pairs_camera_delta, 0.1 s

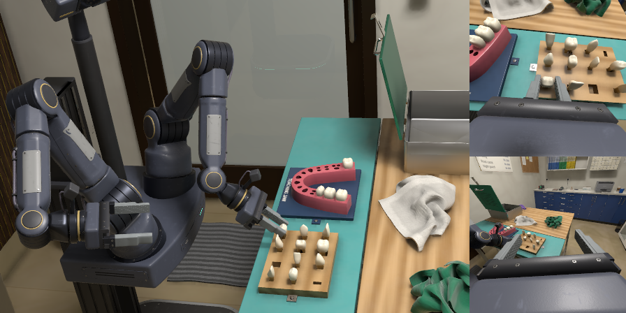R -186 137 1474, 99 -4 15, 15 44 -88, 110. L 123 185 1856, 82 56 14, -23 54 -81, 28. Base. Camera 1195, -12 -84 -52

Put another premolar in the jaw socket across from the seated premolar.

R: position x=+0 y=+0 z=+0 rotation rx=-0.1 ry=+0.0 rz=+0.0 | L: position x=+0 y=-1 z=+0 rotation rx=-0.1 ry=+0.0 rz=+0.0 grip=-8 | base forward=+0 left=+0 turn_left=+0.0
